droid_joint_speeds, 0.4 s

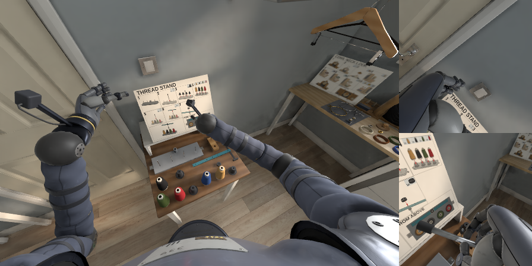R joints 43 20 -56 104 5 -99 113, 582 -76 259, 34 31 -89, 62 -78 -4, 0, tips 18 35 106, 19 54 108, 7 45 63, -10 43 56, -22 42 51. L joints 13 21 2 142 12 -68 109, 530 227 523, 77 -64 -3, -63 -77 11, 96, tips 15 12 123, 21 -106 124, 4 -106 125, -13 -107 122, -28 -104 102. Torso joints 800. Base. Camera 127 -8 766, 63 -7 -77, -10 -99 0

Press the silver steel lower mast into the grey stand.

[-0.38, 0.25, 0.03, 0.43, -0.26, 0.60, 0.31, 1.00, 0.000, 0.000, 0.000, 0.000, 0.000, 0.000, 0.000, 0.000, 0.000, 0.000, 0.000, 0.000, 0.000, 0.000, 0.000, 0.00, 0.00, 0.00, 0.00, 0.00, 0.00, 0.00, 0.00, 0.000, 0.000, 0.000, 0.000, 0.000, 0.000, 0.000, 0.000, 0.000, 0.000, 0.000, 0.000, 0.000, 0.000, 0.000, -0.001, 0.000, 0.000, 0.000]
